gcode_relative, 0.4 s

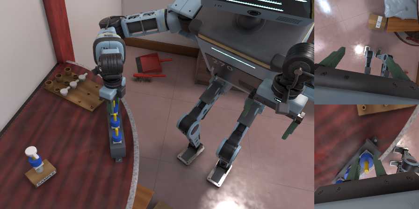R 495 -294 92, 0 -1 -100, -96 -27 0, 33. L 380 206 297, 0 0 -100, 0 -100 0, 110. Base. Camera 961 229 805, -59 -40 -70, -63 77 9

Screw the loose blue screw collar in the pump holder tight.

T1 G91 G1 X0.1 Y0.9 Z1.0 A0.0 B0.2 C-0.1 S48.1
